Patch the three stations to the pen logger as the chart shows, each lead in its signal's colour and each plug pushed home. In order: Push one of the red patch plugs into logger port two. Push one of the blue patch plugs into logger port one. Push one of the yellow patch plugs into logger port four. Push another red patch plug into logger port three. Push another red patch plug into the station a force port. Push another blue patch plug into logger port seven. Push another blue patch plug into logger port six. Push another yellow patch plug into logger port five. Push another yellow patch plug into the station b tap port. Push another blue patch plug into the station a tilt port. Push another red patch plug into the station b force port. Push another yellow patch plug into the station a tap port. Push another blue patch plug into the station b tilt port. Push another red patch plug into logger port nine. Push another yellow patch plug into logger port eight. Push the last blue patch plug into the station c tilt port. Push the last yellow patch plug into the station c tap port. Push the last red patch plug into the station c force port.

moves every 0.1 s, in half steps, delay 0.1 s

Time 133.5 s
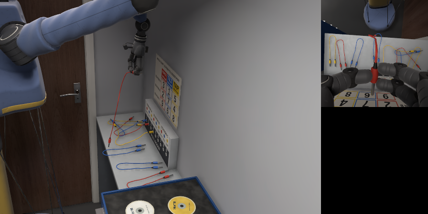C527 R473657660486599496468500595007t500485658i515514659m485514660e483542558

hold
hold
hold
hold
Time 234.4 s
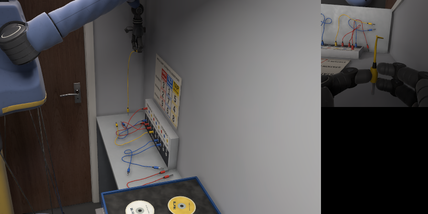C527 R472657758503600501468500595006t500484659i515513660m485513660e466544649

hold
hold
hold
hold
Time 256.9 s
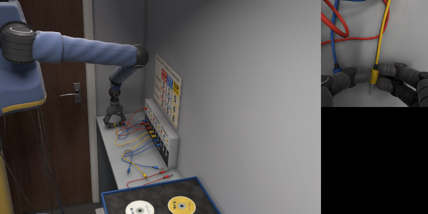C527 R436783734497600506407500462008t500483659i515514660m485513660e476630652

Rt500505496i500497497m500497497
Ri500498498
Rt500504498m500498499
Rm500497499
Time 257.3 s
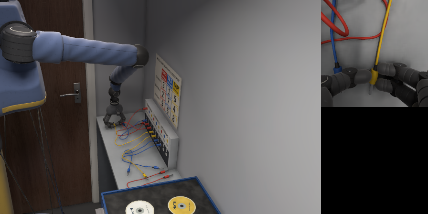C527 R435783734497600506407500462007t500484657i515513659m485512659e476630652

hold
Rt500505498i500496498m500495498
R497496499t500506498
R499478498i500495498
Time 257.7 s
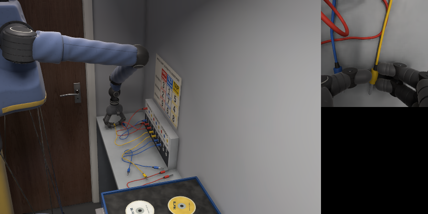C527 R435783734497600506407500462006t500484658i515513659m485512659e476630652

R503456496t500506497m500495498
R504440495
R503434494497500499500t500506497m500494498e511452496
R503430494t500507497i500494498
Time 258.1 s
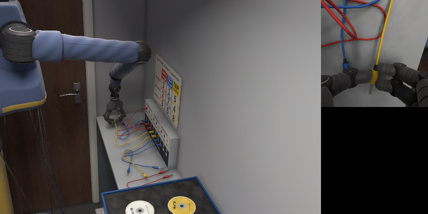C527 R437771733498600506407500462006t500484658i515513659m485512660e479621649

R502432495497500499500t500508496m500493497
R504430491497502499500i500493497
R510428485497506499500
R523430471498514501500e520452466
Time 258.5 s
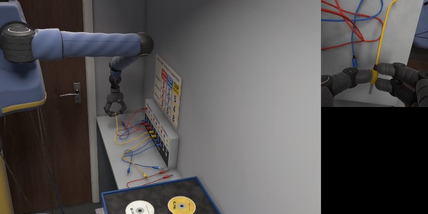C527 R439756730499600505407501464005t500485658i515513660m485512660e482611646

R533434457498526501500
R548452434498542501500
R560472419501554502500
R570482411503560501500e538500387
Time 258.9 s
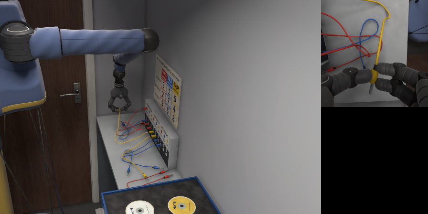C527 R450745717500600505400500493005t500485658i515513660m485512660e490605627

R567488410500560500500e533500390
R569490409500562500500e528502389
R567492410502562499500e522506387
R568494412502562499500e514506394
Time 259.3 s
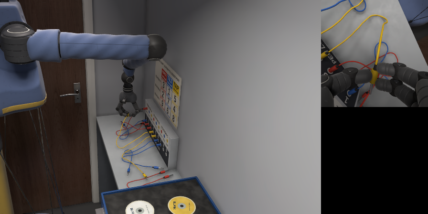C527 R466743697502600506408499539005t500485658i515513660m485512660e497604603

R568500408499562498500e512510393
R570498408501562497500e506508396
R567502410501562497500e503512398
R560502419501554497500e500508409
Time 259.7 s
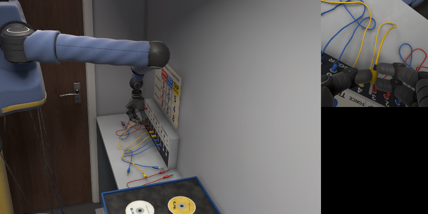C527 R484744674506600505441499581005t500485658i515513660m485512660e498606579

R554502429499544498500e497504429
R541500445499528498500e496502443
R529498461499512498500e496502456
R519496480500504500500e496500480
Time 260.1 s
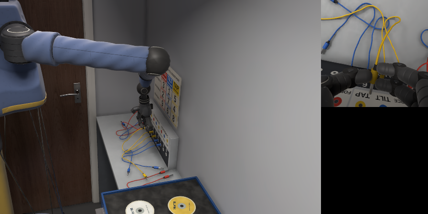C527 R492744664508600504457500590005t500485658i515513660m485512660e498606566

R511498496
R506496506499500498500
R502498503
hold
